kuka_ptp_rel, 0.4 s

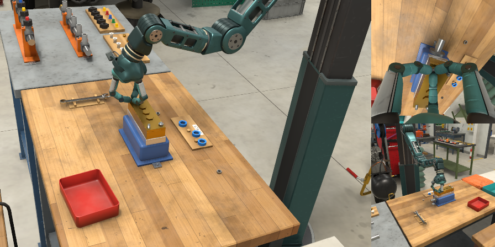R joints -23 33 76 -11 -78 -168, 562 178 118, -10 -9 -99, -98 -15 11, 8, tips 0 -12 137, 11 6 137, -10 6 137. Torso joints 812. Base. Camera 582 1321 807, -14 -82 -55, -99 10 9

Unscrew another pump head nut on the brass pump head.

PTP_REL {A1 -0.69, A2 0.95, A3 -1.42, A4 -5.28, A5 -2.21, A6 10.09}
GRIP(14.3)
SET_thumb({thumb_x 0.0, thumb_y -5.3, thumb_z 1.7})
SET_index({index_x 5.2, index_y 3.1, index_z 1.9})
SET_middle({middle_x -6.5, middle_y 4.3, middle_z 1.8})
